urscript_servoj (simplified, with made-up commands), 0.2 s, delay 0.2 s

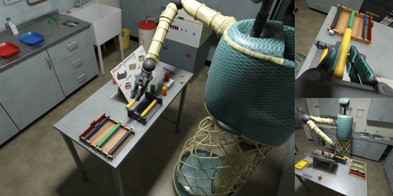R joints 104 27 45 117 45 8 43, 615 90 160, 12 69 -72, 99 -16 1, 24. Torso joints 848. Base. Camera 134 951 1105, 30 -65 -70, -91 -42 0
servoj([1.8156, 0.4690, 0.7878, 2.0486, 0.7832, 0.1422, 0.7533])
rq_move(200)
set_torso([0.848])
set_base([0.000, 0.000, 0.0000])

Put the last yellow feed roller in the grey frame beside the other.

servoj([1.7547, 0.5706, 0.7632, 2.0852, 0.7096, 0.1459, 0.7058])
rq_move(255)
set_base([0.000, 0.000, -0.0004])
